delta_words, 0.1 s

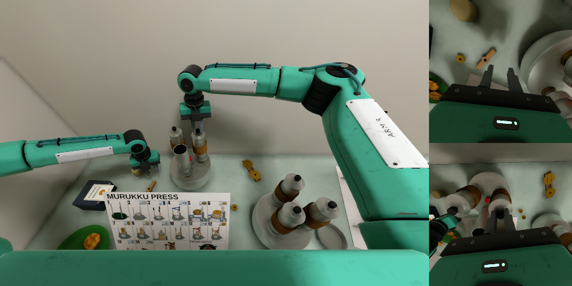R -70 402 449, 0 100 -1, 99 0 15, 16. L -295 595 365, 0 100 0, 95 0 32, 33. Base. Head 0 47. Camera 719, 0 73 68, 100 0 0

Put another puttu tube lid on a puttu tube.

R down 3 tipaway 0 open 11 L right 0 B500500500
